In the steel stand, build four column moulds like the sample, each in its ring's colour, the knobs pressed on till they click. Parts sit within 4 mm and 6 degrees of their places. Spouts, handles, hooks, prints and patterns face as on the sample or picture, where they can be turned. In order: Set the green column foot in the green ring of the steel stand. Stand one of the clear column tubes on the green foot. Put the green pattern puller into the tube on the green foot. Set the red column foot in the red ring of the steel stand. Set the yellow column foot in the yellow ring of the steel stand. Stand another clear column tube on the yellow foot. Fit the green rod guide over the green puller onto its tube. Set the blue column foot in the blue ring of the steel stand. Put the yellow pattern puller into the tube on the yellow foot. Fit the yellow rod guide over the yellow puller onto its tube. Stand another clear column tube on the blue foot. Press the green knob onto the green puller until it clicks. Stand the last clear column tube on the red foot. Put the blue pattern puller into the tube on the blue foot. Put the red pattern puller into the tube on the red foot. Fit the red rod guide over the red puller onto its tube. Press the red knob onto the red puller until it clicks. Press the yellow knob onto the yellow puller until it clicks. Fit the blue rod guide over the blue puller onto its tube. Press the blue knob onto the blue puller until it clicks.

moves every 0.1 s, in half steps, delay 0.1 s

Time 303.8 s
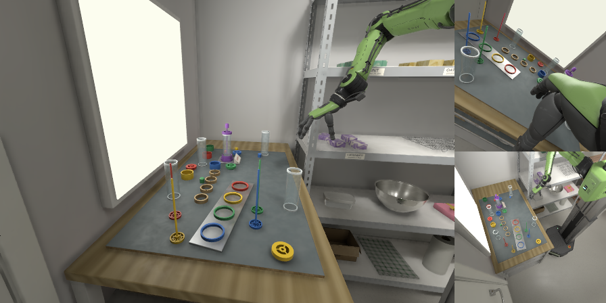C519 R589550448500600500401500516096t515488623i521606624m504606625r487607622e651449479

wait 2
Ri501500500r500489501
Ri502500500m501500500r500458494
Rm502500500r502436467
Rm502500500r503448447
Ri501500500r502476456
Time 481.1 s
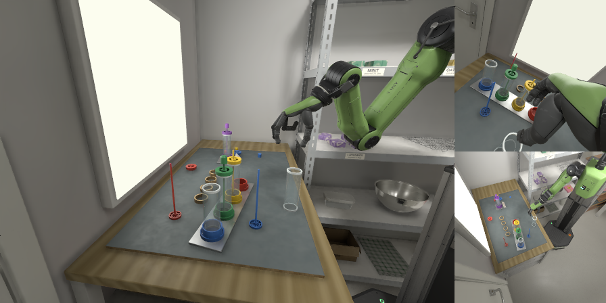C519 R549546399493599493403495523057t515511624i524583626m506583625r490540566e626546431

R520580502513480488500
R510546500507488495500
R502516498
R500502498500500500500
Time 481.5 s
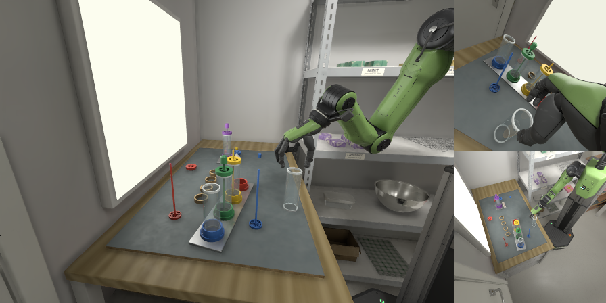C519 R553560399500600500401500511057t515511624i524583626m506583625r490540566e632547431

hold
R500500500t500506500i500496500m500496500
R500514500500498500500i500495500m500495500
R500530500500496500500t500506500i500495500m500495500
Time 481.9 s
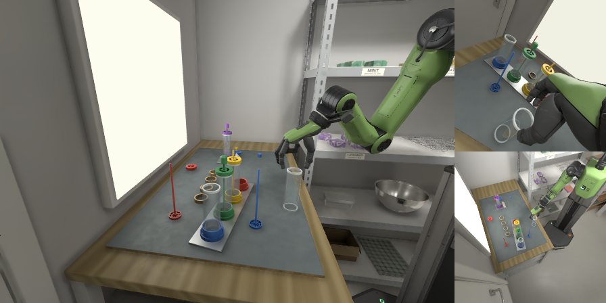C519 R553561399500600500401500511050t515515624i524580626m506580626r490540566e633547432

R502536500500494500500t500504500i500495500m500495500
R502534500t500499500i500495500m500495500
R500520500500498500500i500495500m500495500
Ri500494500m500495500
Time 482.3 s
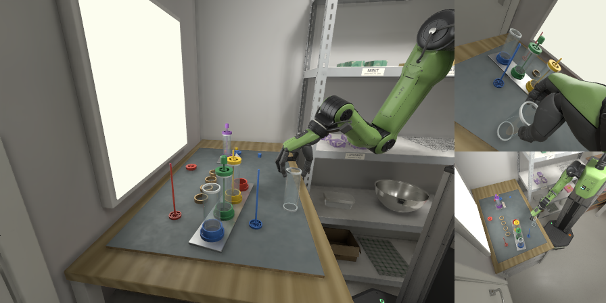C519 R553568399501600500400501508043t515515624i524574626m506574626r490540566e636548432

Ri500494500m500495500
Ri500499500m500494500
Rt500508499i499497499m500498499
Rt501521497i499492498m500494497r500501498
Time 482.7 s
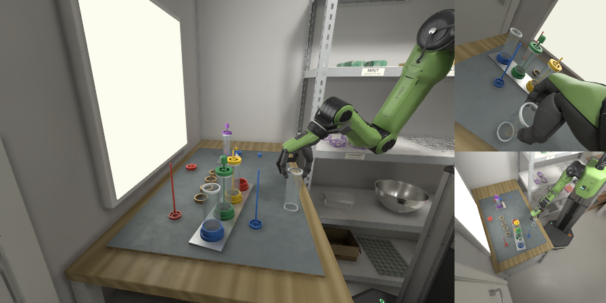C519 R553568399500600500400500508042t515514624i524571626m506570626r490540566e636548432

Rt502532493i498486496m500489495r500500497
Rt503533492i498485496m500486495
R500500498t503533491i498483495m499484494r500500497
Rt503532491r500500497
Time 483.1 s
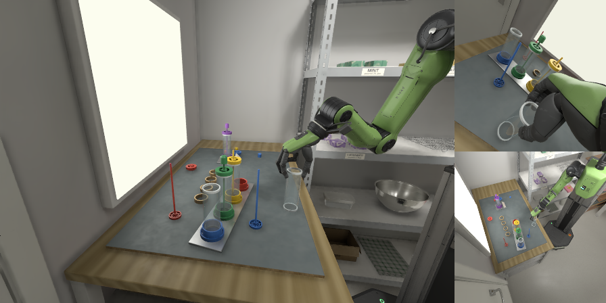C519 R553568399500600500400500508038t515517624i524570625m506571625r490540563e637548432

hold
Rr500500497
R500502500
hold
Rr500501498
hold
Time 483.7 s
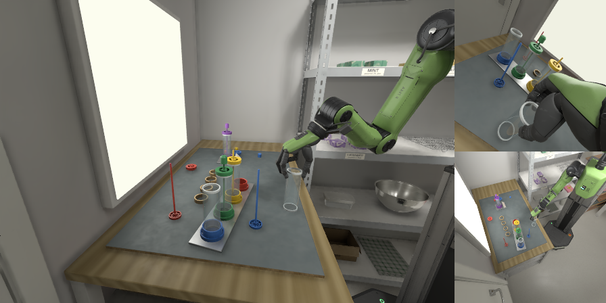C519 R553568399500600500400500508038t515518624i524570625m505571625r490541558e637548432

hold
R493470507500506500500r500501499
R481440514500516500500
R455434532502526502500
R435446550502532502500r500501499
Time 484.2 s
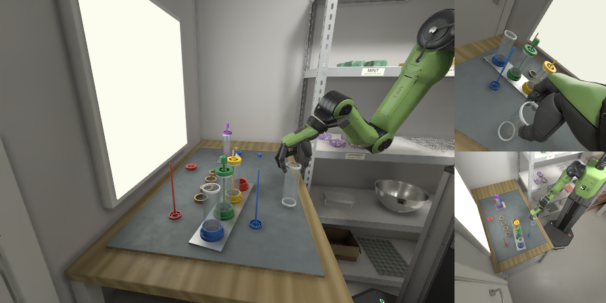C519 R550560401500600500401500516038t515517624i524570625m505571625r490542557e628546433

R424458560502536500500
R420466563502536500500
R417472567502534500500
R417478567500534500500
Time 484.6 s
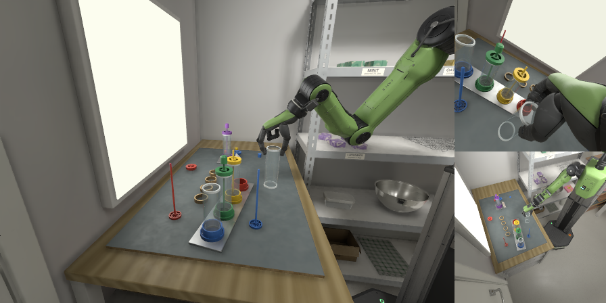C519 R533552414500600501409500542038t515518624i524570625m505571625r490543556e611538436

R416488569498532500500
R419500567498528500500
R441526551498516500500
R465548534
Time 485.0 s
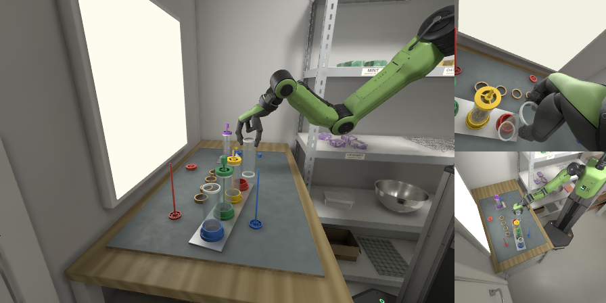C519 R515551428501600499421502561038t515518624i524570625m505571625r490543556e599530437

R484536517500500502500
R497512505
hold
hold
